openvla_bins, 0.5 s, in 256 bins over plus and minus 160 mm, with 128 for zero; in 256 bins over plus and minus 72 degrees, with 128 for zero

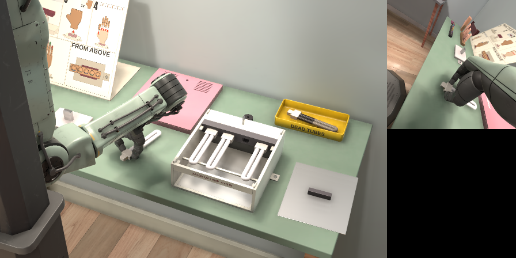R -167 54 1488, -1 77 64, -78 -41 48, 11, tips 19 35 148, 20 78 150, 9 52 78, -13 49 70. Base. Camera 1017, 1 -77 -64

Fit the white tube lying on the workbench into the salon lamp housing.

128 117 119 128 128 128 0 128 128 128 128 128 128 128 130 128 128 129 127 128 128 128
